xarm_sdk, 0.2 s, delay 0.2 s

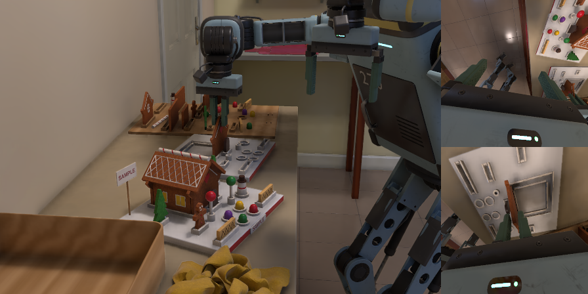R 510 -129 106, 0 0 -100, 78 -62 0, 16. L 401 271 265, 0 0 -100, 64 -77 0, 110. Base. Camera 920 1105 501, -30 -89 -34, -95 32 -1
right.set_servo_cartesian([509.8, -129.5, 105.7, 179.9, 0.1, 51.7])
right.set_gripper_position(123)
left.set_servo_cartesian([400.8, 271.4, 264.9, 179.8, 0.0, 39.7])
left.set_gripper_position(850)
base.move(0.0, 0.0, 0.0)

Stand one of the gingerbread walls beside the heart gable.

right.set_servo_cartesian([510.4, -131.3, 133.6, 179.8, 0.1, 51.7])
